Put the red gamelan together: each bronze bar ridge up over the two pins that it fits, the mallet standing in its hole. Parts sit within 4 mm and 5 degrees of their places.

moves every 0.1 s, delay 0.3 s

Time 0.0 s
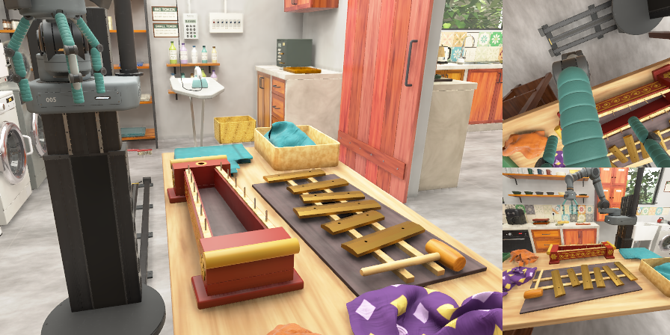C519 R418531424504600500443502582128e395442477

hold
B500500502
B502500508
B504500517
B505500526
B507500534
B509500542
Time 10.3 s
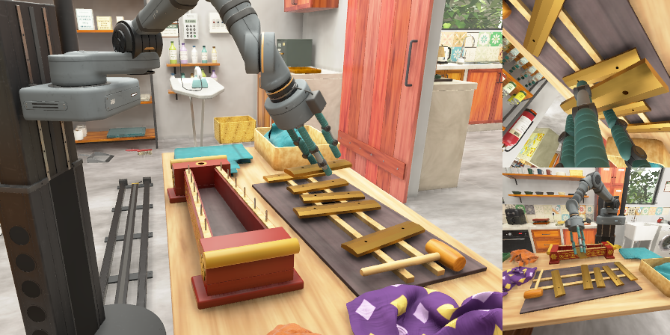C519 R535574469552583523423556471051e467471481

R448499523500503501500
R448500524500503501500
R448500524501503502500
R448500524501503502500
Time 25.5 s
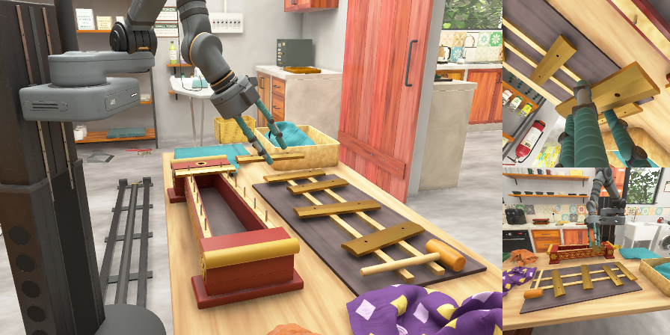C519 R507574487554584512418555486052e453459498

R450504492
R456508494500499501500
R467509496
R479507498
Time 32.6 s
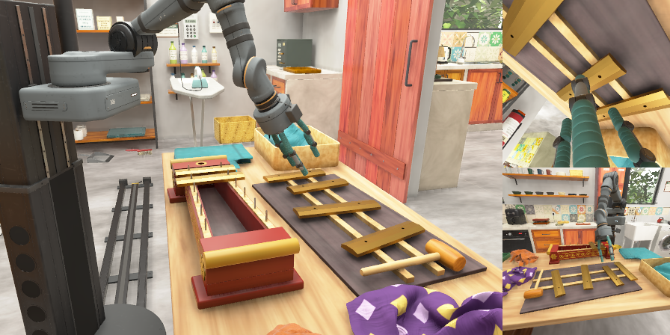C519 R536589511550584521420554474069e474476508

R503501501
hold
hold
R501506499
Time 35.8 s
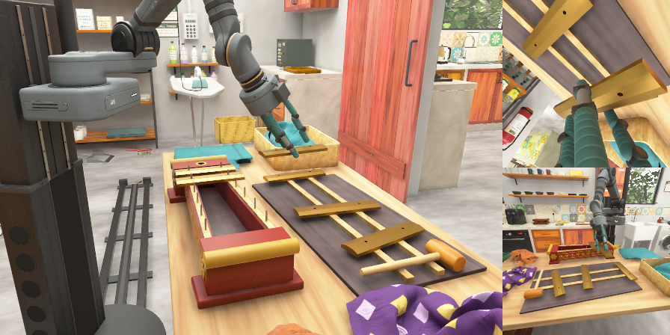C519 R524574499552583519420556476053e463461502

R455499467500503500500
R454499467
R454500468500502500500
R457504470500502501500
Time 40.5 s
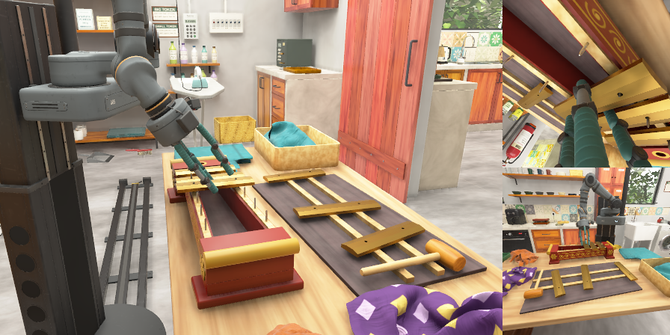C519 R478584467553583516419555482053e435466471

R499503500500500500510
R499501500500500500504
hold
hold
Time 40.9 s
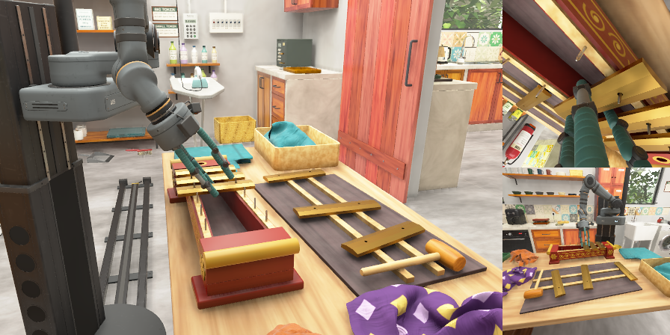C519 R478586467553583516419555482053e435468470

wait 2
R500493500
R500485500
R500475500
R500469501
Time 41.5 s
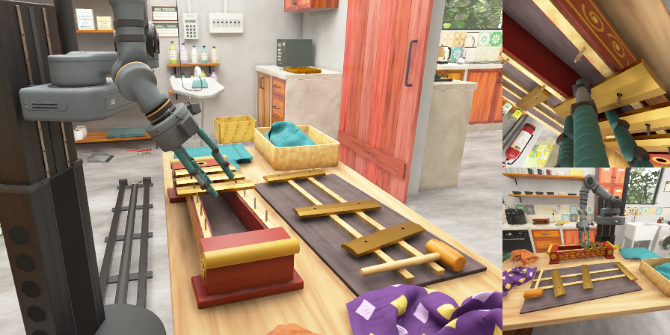C519 R477586467553583516419555482057e435467470

R500473500
R500481500
R500491500
hold
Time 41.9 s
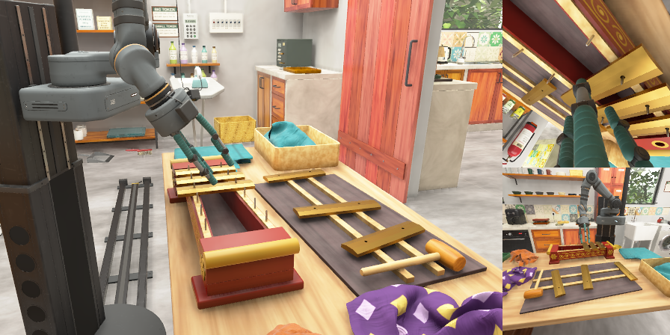C519 R477577467553583515418555482057e434459474

hold
B500499501
B503494510
B507483526
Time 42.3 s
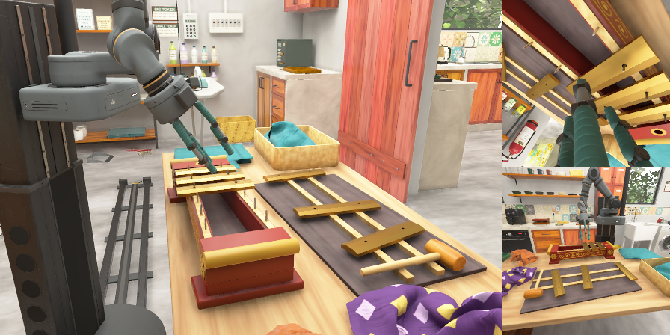C519 R477572467553583516419555482057e434455476

B511471543
B514462556
R501500498 B513457563
B511456563
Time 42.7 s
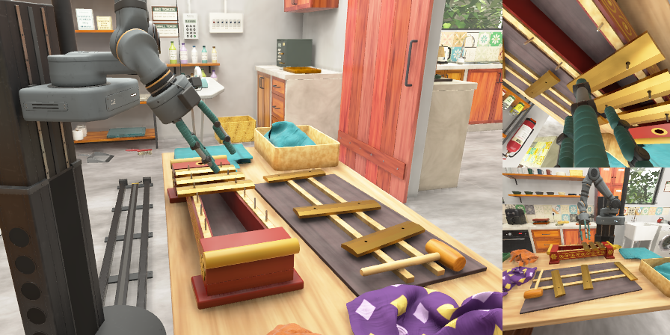C519 R481572469552583518420555477057e438455474

B508460556
B505469543
B503481527
B501494510
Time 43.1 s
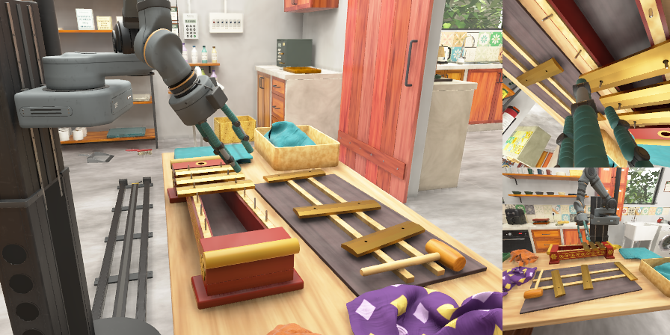C519 R491572470548583528425555463057e448455468

hold
hold
hold
hold
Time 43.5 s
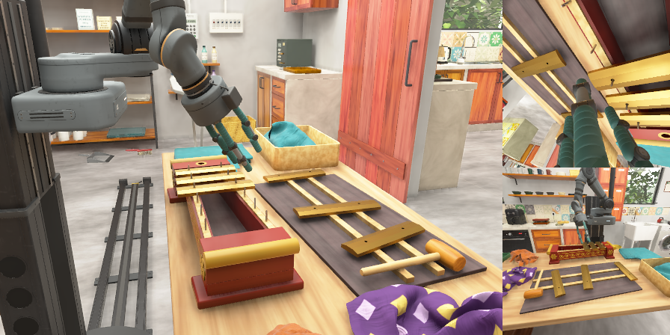C519 R495572471546583531428555458057e450455467

hold
hold
R508501501500501500515
R517502502500503500500
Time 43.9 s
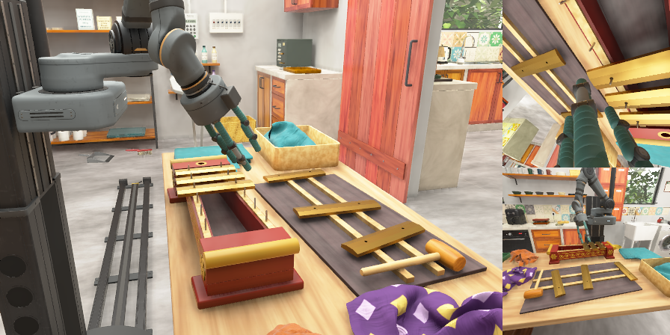C519 R494572471546583531428555458057e450455467

R530505503499504500500
R541507505499506500500
R548510506499507500500
R551513506499508500500
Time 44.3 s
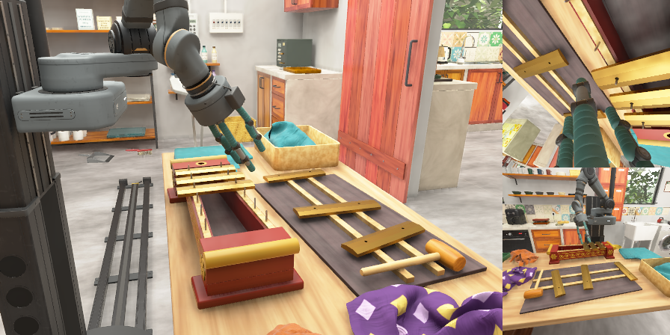C519 R499572471547583530426555460066e454457469

R552515506499508499500
R551517506499508499500
R550519506498508499500
R549521505498508499500
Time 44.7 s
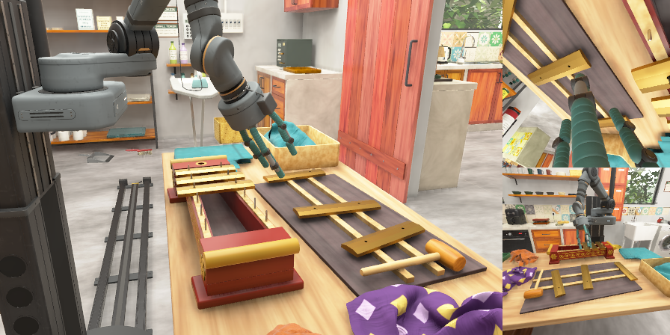C519 R517577473548584525423554466072e463462473

R545523505499507499500
R540522504499507499500
R530517502499505499500
R520511502499503499500
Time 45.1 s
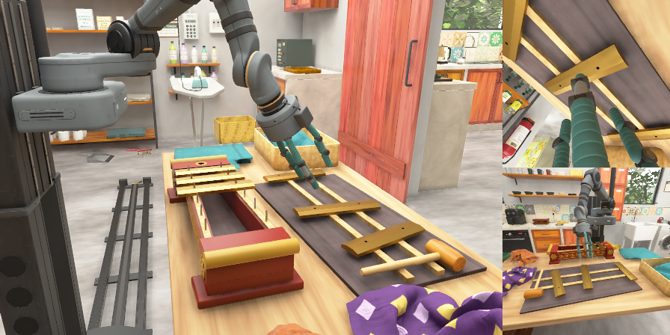C519 R541587476550585517419553475072e480475479

R510505500
hold
hold
hold
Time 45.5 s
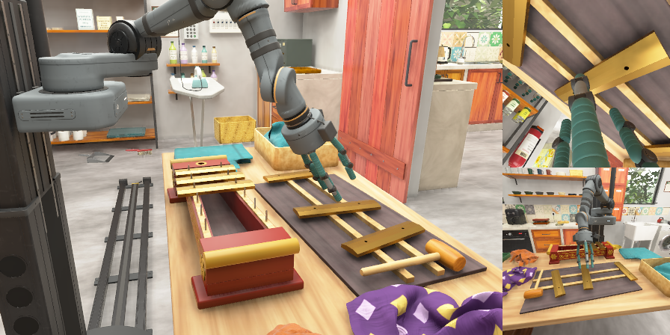C519 R552593477551585514418553479072e485481481

R502506500500501500500
R504512500
R505517500499501500500
R505519499
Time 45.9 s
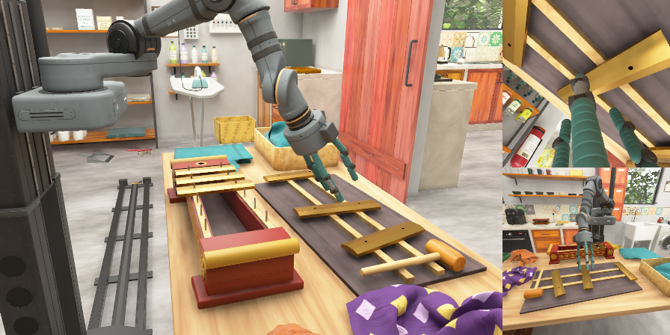C519 R553593477552584513418554480072e485483481

R502517500
R501513500500500500472
R500508500
hold
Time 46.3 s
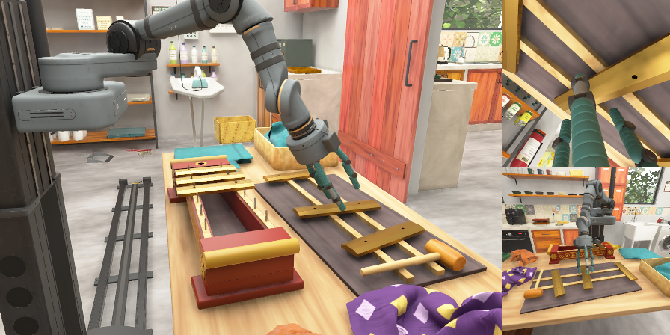C519 R554600477552585512418553480072e487488482

hold
hold
hold
hold
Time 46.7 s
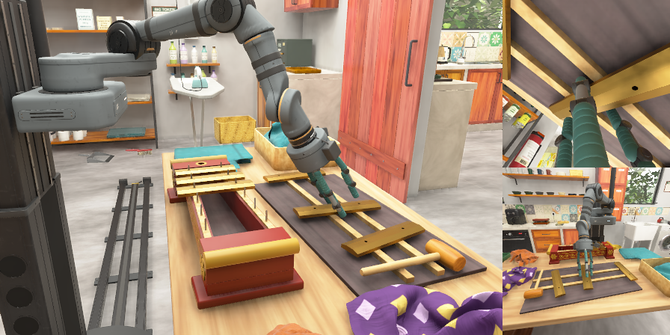C519 R554604476552585512418553480059e488492481

hold
hold
R500492500
R500482499
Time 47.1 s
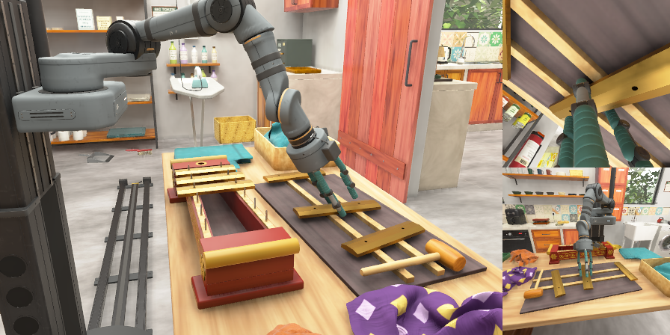C519 R554604476552585512418553480057e488492481

R499467498
R495455498
R493448497
R490448493
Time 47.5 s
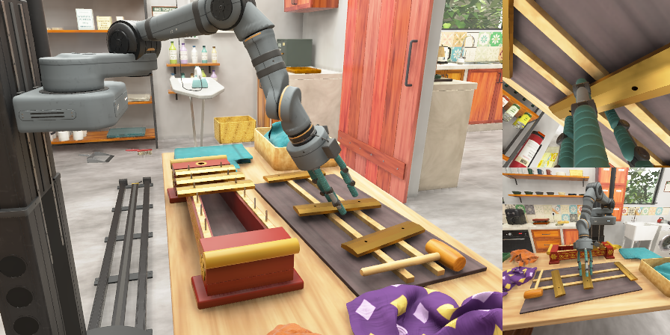C519 R555602477552585512418553480057e487489482

R483456485
R475467476
R467480468500499499500
R462490464500498500500
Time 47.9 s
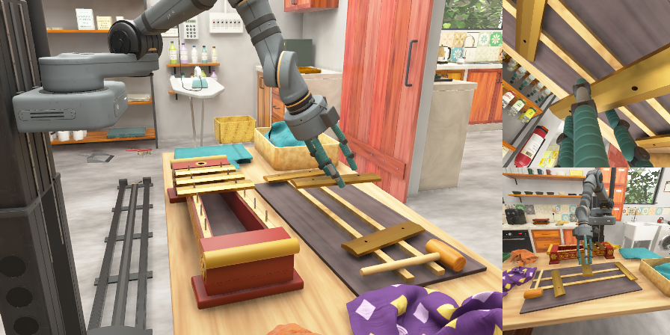C519 R551582475552585512417553480057e482472481

R460496462e481488469
R460498461500499500500e480492469
R460498461500499500500e479494469
R459498462
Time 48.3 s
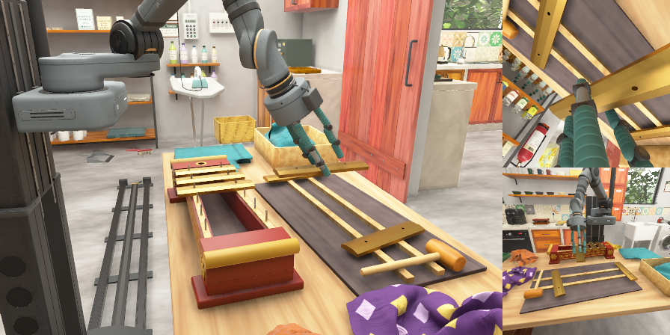C519 R536573461552585513418553479057e471461470

R460498463500499501500
R460498462
R460498462500499500500
R461499462499499500500
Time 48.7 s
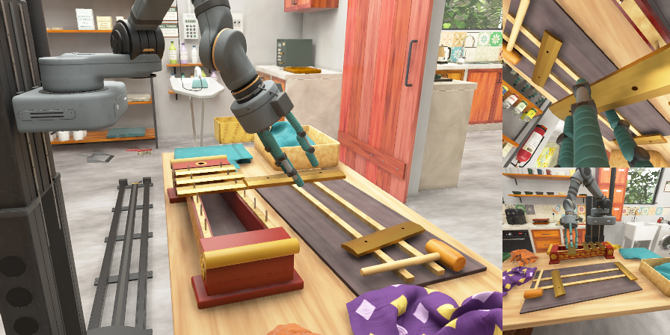C519 R521573447552584514419554478057e464460460

R463503465
R467506469
R475507478500500500500
R484506486
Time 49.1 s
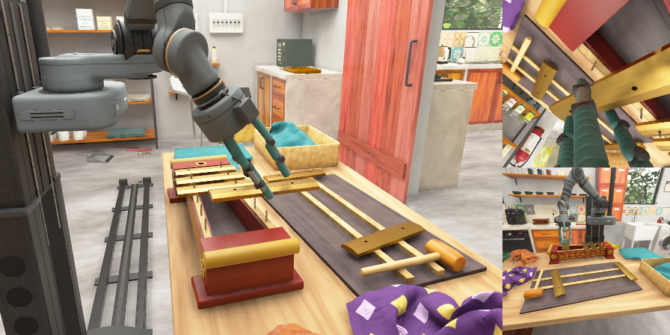C519 R503574429551585515419553476057e452460443

R493502494
hold
R499498500
hold
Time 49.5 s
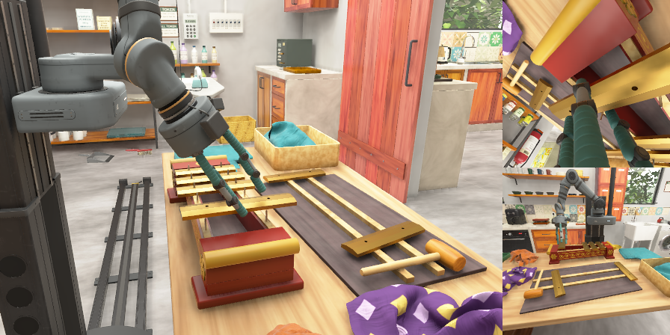C519 R494577421551584515419554476057e448463436

hold
hold
R499497501
hold
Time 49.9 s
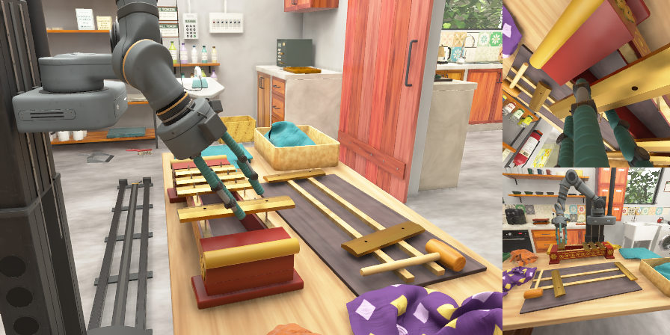C519 R493578421551585515419553476057e448463436

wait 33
R499498500
R499500501499500500500
R499502502
R499503503499500500500
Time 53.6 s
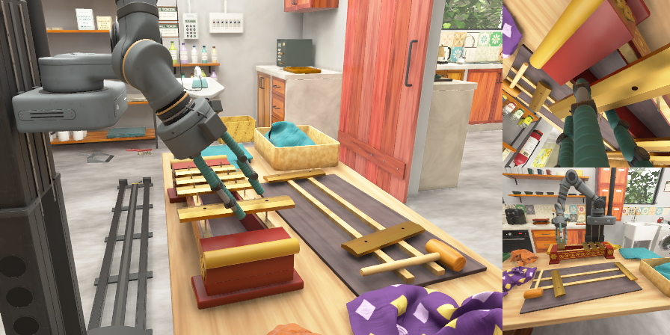C519 R493577421551585515419553476057e448463436

R499503502497499499500
R498503501496500499500
R498503501496500499500
R499503501496500499500
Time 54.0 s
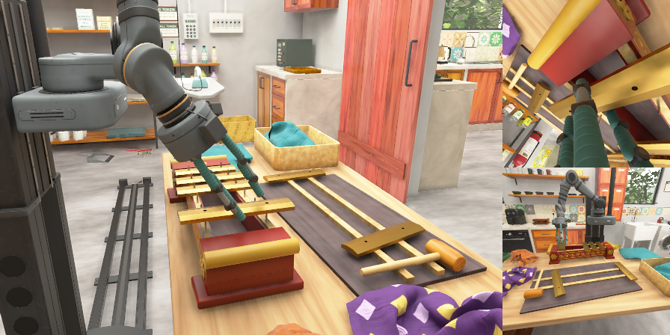C519 R494579422551585514419553475057e448464437

R499502500495500498500
R498502501495500498500
R498503501495500499500
R499503501496500499500
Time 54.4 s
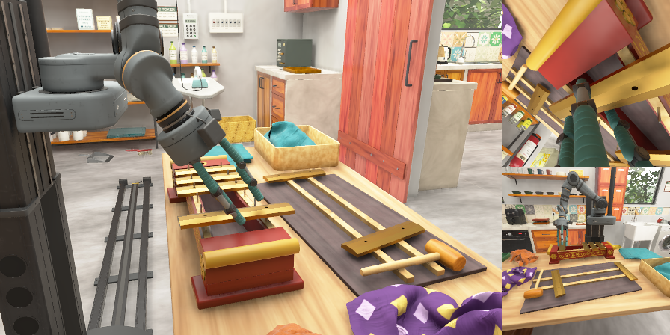C519 R493582422553584508420553471057e447466440

R499503501497500499500
R498503501498500500500
R498502500498500500510
R499500500499500500504
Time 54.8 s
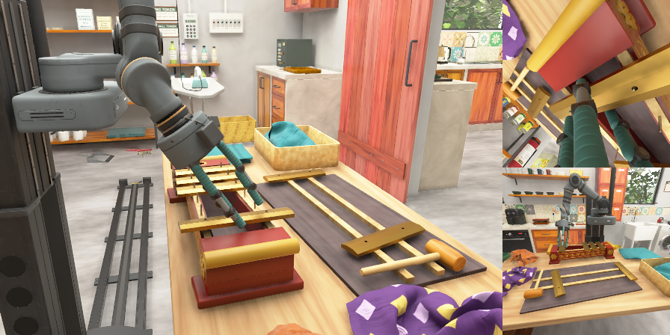C519 R493584422555583503422553468057e446468442

hold
hold
hold
hold
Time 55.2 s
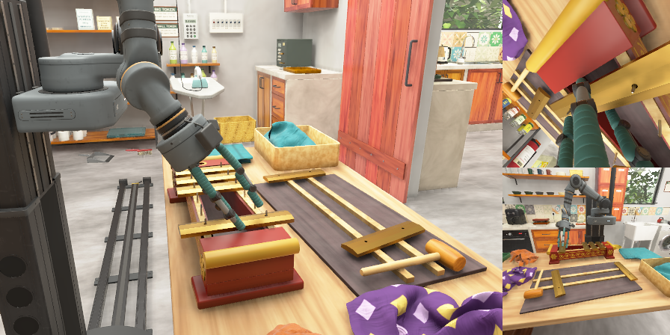C519 R493585422556583501422553467061e446469443

hold
R500492501
R500483501
R502473501
R507469501501499500500
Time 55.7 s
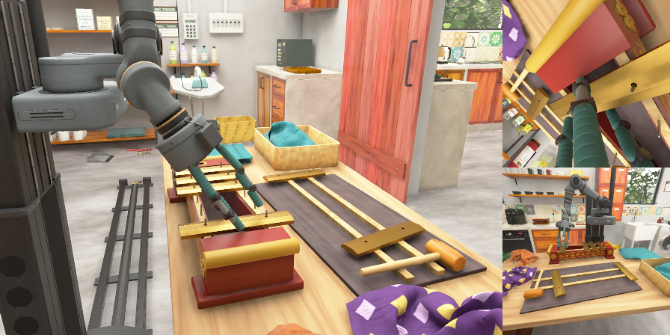C519 R493585422555583501422553467061e446469443

R519477504502498500500
R531489507503498501500
R543499510503497501500
R550504512504496501500
